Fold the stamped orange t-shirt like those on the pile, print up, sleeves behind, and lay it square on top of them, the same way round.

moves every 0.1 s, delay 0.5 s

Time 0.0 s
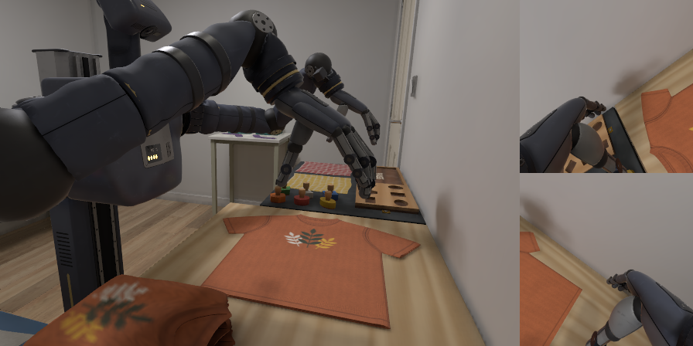C514 R521531365500600500595500470096t515488623i521606624m504606625r487607622l472604602e446516320 L563530476500600500405500530096t515512623i521394624m504394625r487393622l472396602e512524546

hold
B495500500
B483500500
B468500500
B455500500
B447500500
B446500500
B452500499
B463500499
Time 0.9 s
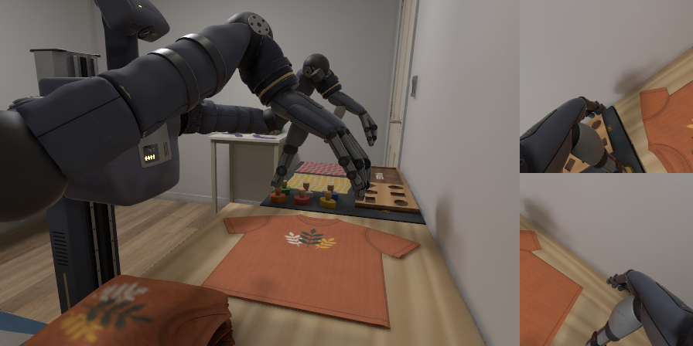C514 R516532367499600500595501470096t515488623i521606624m504606625r487607622l472604602e439516322 L558531478499600500405499530096t515512623i521394624m504394625r487393622l472396602e506524548

B478500500
hold
hold
hold
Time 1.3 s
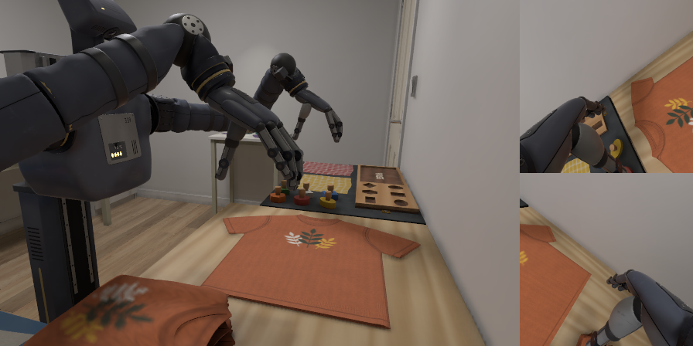C514 R493531374500600500595500470096t515488623i521606624m504606625r487607622l472604602e418516328 L535530485500600500405500530096t515512623i521394624m504394625r487393622l472396602e485524555

hold
hold
hold
hold
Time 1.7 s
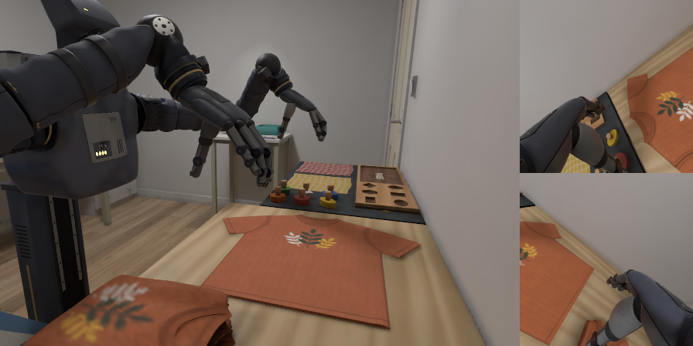C514 R488531376500600500595500470096t515488623i521606624m504606625r487607622l472604602e413516330 L530530486500600500405500530096t515512623i521394624m504394625r487393622l472396602e479524557

hold
hold
hold
R494499491500500501500
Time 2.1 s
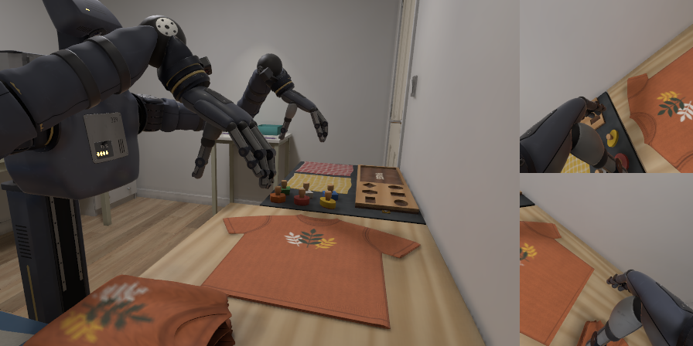C514 R488531376500600500595500470096t515488623i521606624m504606625r487607622l472604602e413516330 L530530487500600500405500530096t515512623i521394624m504394625r487393622l472396602e480524557

R489498480501500502500
R485497471501500503500
R482496467501500504500
R480496464501500504500
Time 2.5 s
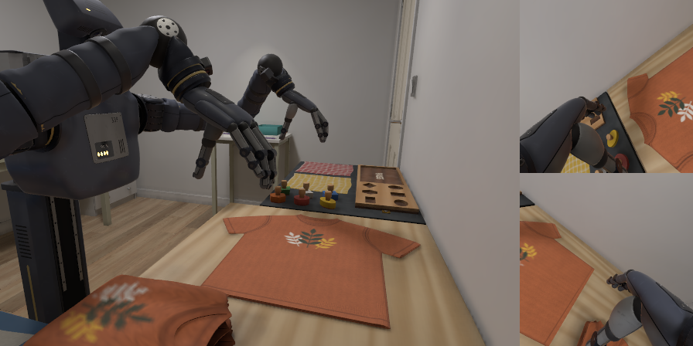C514 R488531376500600500595500470096t515488623i521606624m504606625r487607622l472604602e413516330 L530530486500600500405500530096t515512623i521394624m504394625r487393622l472396602e480524557

R480496462501500504500
R479496461501500505500
R479496461501500505500
R480496463501500504500
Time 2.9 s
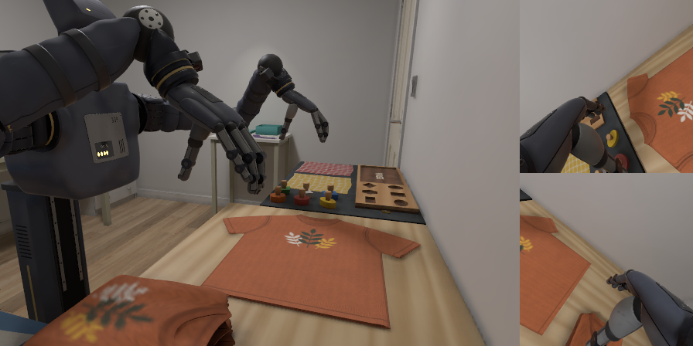C514 R482530365496600501595505470096t515488623i521606624m504606625r487607622l472604602e404516326 L530530486500600500405500530096t515512623i521394624m504394625r487393622l472396602e480524557

R482496466501500504500
R484496471501500504500
R487498477501500503500
R493499487
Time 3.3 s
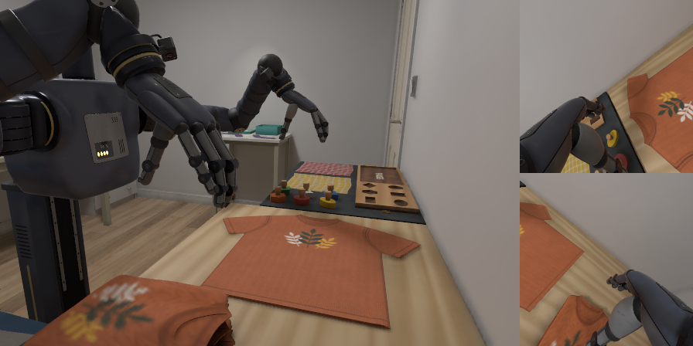C514 R472529348489599503595511470096t515488623i521606624m504606625r487607622l472604602e391516323 L530530486500600500405500530096t515512623i521394624m504394625r487393622l472396602e480524557

hold
hold
hold
hold
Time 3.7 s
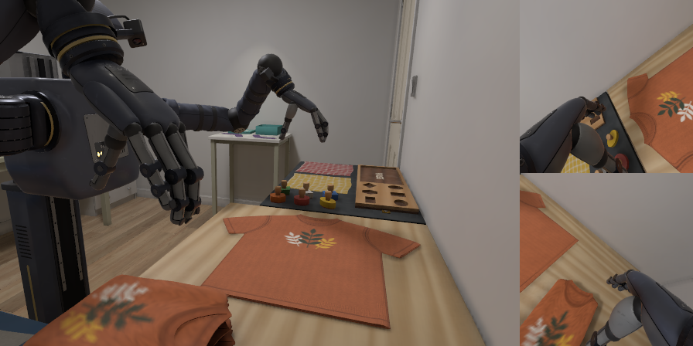C514 R465527336484599505594517471096t515488623i521606624m504606625r487607622l472604602e383516322 L530530486500600500405500530096t515512623i521394624m504394625r487393622l472396602e480524557

R506505504t500501500r500498500l500499501 L503505497t500499500r500502500l500501501
R514511508500500499500t500506502i500497501m500498500r500496500l500498501e509501501 L506510495t500494502i500503501m500502500r500504500l500502501
R520515510499500499500t500503501m500497500r500497500e511502500 L509514493t500497501m500503500r500503500
R522517512499500499500t500509502m500498500r500497500l500498501 L511516492t500491502m500502500r500503500l500502501
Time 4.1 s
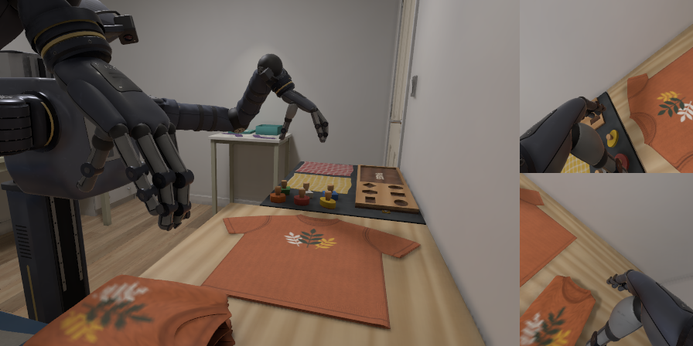C514 R465527335484599505594517470096t515488623i521606624m504606625r487607622l472604602e382516322 L531530486500600500405500530096t515512623i521394624m504394625r487393622l472396602e480524557

R523518514499500498500t500514502i500495501m500497500 L511518491t500487502i500505501m500503500r500502500
R525519515500500498500t500502500i500497500m500499500r500497500l500498501 L512518491t500498500i500503500m500501500r500504500l500502501
R527521515500500498500t500502500i500496501m500497500l500498501 L513519490t500498500i500504501m500503500l500502501
R529523516499500497500t500495499i500498500m500497500r500497500l500501500 L514521489t500504499i500502500m500503500r500503500l500499500
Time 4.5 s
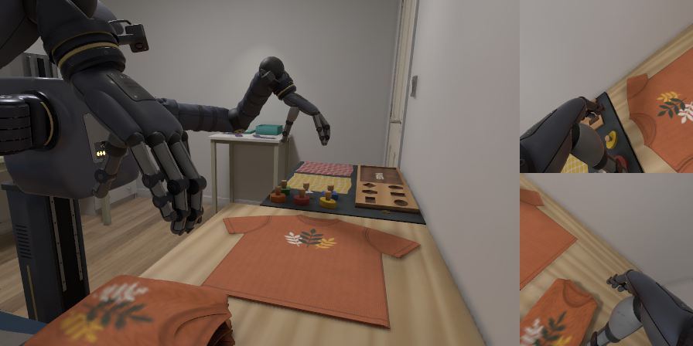C514 R470531337485599505594516470096t515492624i521604625m504605625r488603622l472602603e385516322 L533534485500600500405500530096t515508624i521396625m504395625r488397622l472398603e480526556

R531524517t500498499i500498500m500495500r500497500l500501500 L514522488i500502500m500505500r500502500l500499500
R531524518499500498500t500502500m500499500r500496500l500496502 L515523488t500496500i500502500m500501500r500503500l500504502
R532524518500500497500t500515501i500493501m500497500 L515524488t500499499i500501499m500503500r500503500l501500500
R532525518500500497500t500503500i500497500m500495500r500496500l500497502 L515524488t500496500i500502500r500504500l500506503
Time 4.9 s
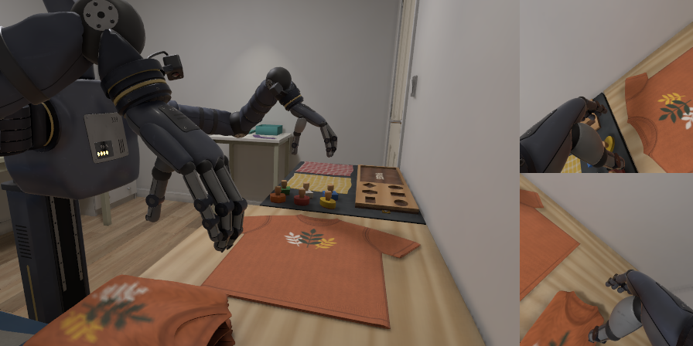C514 R481539343487599504595514470087t515498625i521599626m504603625r488600622l472600604e394519323 L538542480500600500405500530088t515502625i521401626m504398625r488400622l472400604e482529552

R533525518499500497500t500504500i500498500m500497500l500499501e525510512 L515524488t500486501i500508501m500506500
R533525519499500497500t500495499i500502499m500497500r500497500l500498501e525508513 L515523488t500498500i500504500m500505500r500504500l500504502
R532525519499500497500t500497499i500503499m500499500r500498500 L515523488i500499500m500501500r500502500l500503501
R531525518499500497500t500506500i500497500m500497500r500497500l500497501 L515523489t500497499i500501499m500502500r500503500l500503501
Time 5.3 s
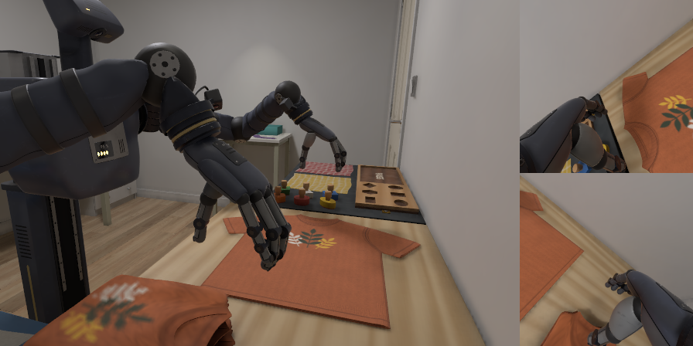C514 R495550351490599503595510470081t515501625i521596626m504599625r488597622l472596606e405524327 L544552475500600500405500530083t515500625i521404626m504401625r488403622l472402606e483533547

R530524517499500497500t500501500i500498500m500497500r500497500 L515522489t500501499i500501499m500504500l500502501
R529522517t500503500i500495500m500495500r500496500l500498501 L514521489t500496500i500502500m500503500r500504500l500503501
R528521516500500498500i500496500m500495500 L513520489t500485499i500509500m500507500
R527520515499500497500t500502500i500496500m500495500r500496500l500497501 L512519490t499500500i500501500m500501500r500504500l500503501
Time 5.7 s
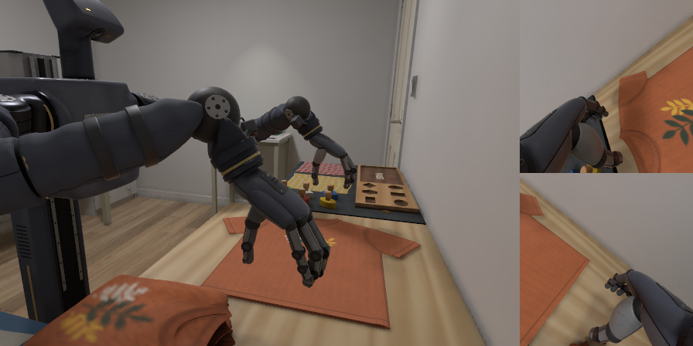C514 R509561358494600502595507470077t515502625i521595626m504595625r488593622l472593608e416528332 L551562470499600500405499530073t515495625i521408626m504406625r488407621l472406607e485538541

R524519513499501497500t500501500i500499500m500499500 L511517491t500495500i500505500m500502500
R522517513t500509500i500495500m500498500r500497500l500496500 L510516492t500506500m500503500r500503500l500503500
R519515511500500498500t500501500i500498500m500497500r500498500l500498500 L509514493m500504500l500501500
R516512509t500501500i500499500m500499500 L508511494l500502500
